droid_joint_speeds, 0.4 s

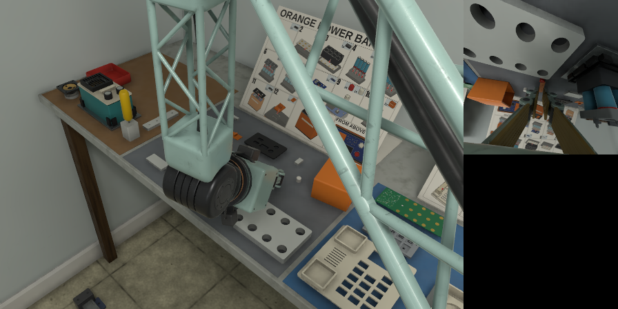R joints 17 51 128 -119 54 -1, 647 -441 31, 17 -79 -59, 98 22 -1, 11. Torso joints 149. Camera 261 114 643, 52 -57 -64, -73 -69 1

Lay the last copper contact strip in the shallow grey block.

[-0.13, -0.08, -0.09, 0.42, 0.13, -0.18, 0.95, 0.001]
